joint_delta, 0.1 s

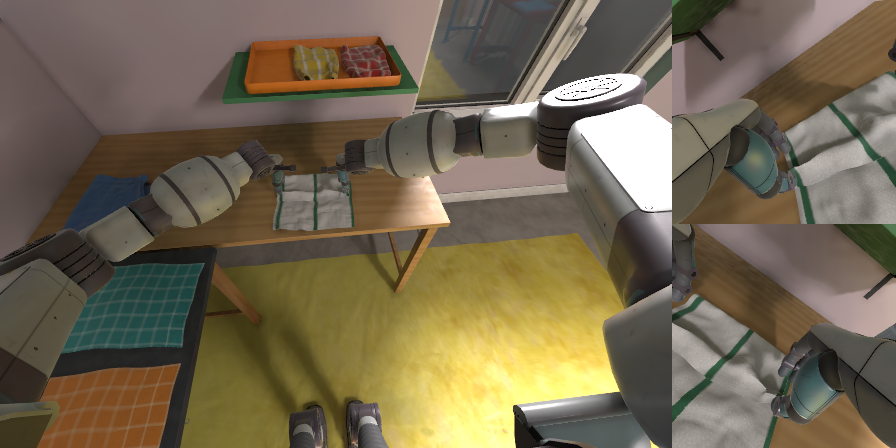R joints 91 31 -116 87 38 -47 87, 778 -103 71, 2 0 -100, 100 2 2, 34, tips 21 31 153, 30 85 154, 6 86 154. L joints 61 34 -69 85 29 -59 55, 796 137 71, 3 0 -100, -100 1 -3, 32, tips 21 -32 154, 30 -84 155, 6 -84 155. Torso joints 559. Base. Head -6 54. Camera 113 -7 749, 58 -6 -81, -10 -100 0

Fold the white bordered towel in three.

R512494504482542503470499t500500500i500500500m500499500 L517490503482522488484501t500500500i500500500m500500500 B500500500 E500500
